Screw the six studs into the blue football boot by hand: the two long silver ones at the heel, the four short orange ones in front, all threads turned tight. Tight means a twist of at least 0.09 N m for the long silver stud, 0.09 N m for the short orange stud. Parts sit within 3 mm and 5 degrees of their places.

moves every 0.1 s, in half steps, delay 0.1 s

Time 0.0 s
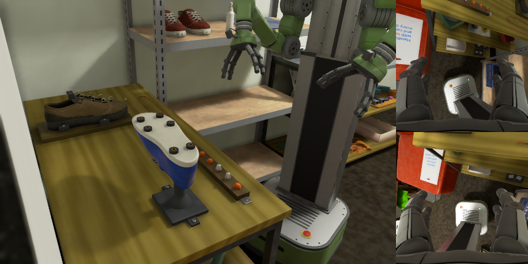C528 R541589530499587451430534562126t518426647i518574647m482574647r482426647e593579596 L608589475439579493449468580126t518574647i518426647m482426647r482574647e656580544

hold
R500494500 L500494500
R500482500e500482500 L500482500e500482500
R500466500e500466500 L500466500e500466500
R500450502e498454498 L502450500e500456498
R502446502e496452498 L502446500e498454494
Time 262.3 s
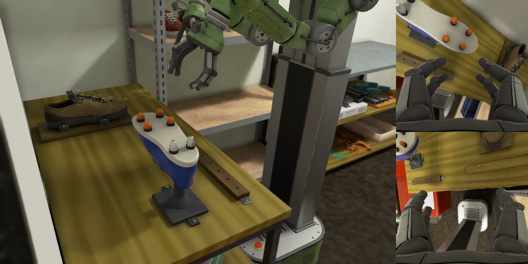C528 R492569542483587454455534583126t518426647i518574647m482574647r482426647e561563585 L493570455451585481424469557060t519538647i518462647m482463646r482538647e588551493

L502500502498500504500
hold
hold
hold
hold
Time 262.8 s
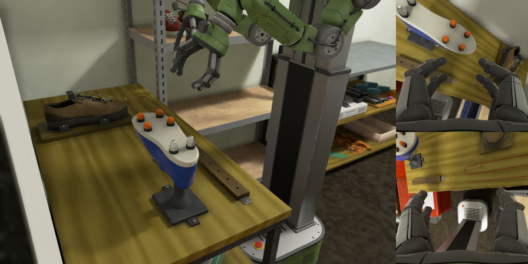C528 R492569542483587454455534583126t518426647i518574647m482574647r482426647e561563585 L494570456446582478425466558060t519538647i518462647m482463646r482538647e593552494

hold
hold
hold
hold
hold
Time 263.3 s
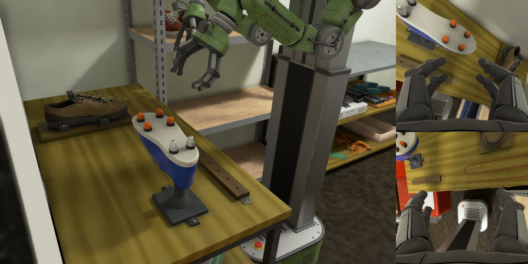C528 R492569542482587454455534583126t518426647i518574647m482574647r482426647e561563585 L494570456447582478425466558060t519538647i518462647m482463646r482538647e593552494

hold
hold
hold
hold
hold
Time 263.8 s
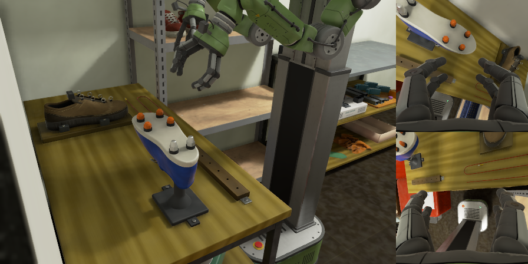C528 R492569542482587454455534583126t518426647i518574647m482574647r482426647e561563585 L494570456447582478425466558060t519538647i518462647m482463646r482538647e593552494

done
